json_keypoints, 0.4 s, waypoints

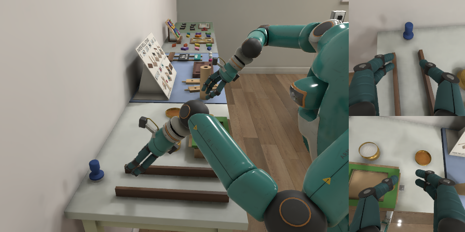R 457 -202 146, 64 5 -76, 23 -96 13, 36, tips 0 -27 145, 12 26 146, -12 26 147. L 617 206 103, 70 -5 -72, -7 -100 0, 54, tips 0 36 145, 12 -35 147, -12 -35 146. Base. Camera 382 754 563, 19 -86 -48, -98 -20 -3
{"right": {"points": [379.6, -207.6, 238.0, 450.5, -174.6, 142.7, 463.4, -228.6, 150.1], "thumb": [0.0, -27.1, 145.2], "index": [11.5, 26.1, 146.3], "middle": [-11.5, 25.9, 146.6]}, "left": {"points": [533.7, 211.9, 188.5, 614.9, 169.6, 102.5, 619.9, 243.2, 102.8], "thumb": [0.0, 35.8, 145.4], "index": [11.5, -35.0, 146.6], "middle": [-11.5, -35.2, 146.4]}, "base": [0.0, 0.0, 0.000]}

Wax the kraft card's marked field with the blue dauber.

{"right": {"points": [379.7, -207.7, 237.9, 450.5, -174.3, 142.7, 463.6, -228.9, 150.1], "thumb": [0.0, -27.2, 145.2], "index": [11.5, 26.5, 146.4], "middle": [-11.5, 26.5, 146.5]}, "left": {"points": [631.1, 202.9, 184.2, 712.5, 160.6, 98.4, 717.5, 234.4, 98.7], "thumb": [0.0, 36.0, 145.5], "index": [11.5, -35.0, 146.1], "middle": [-11.5, -34.8, 146.4]}}
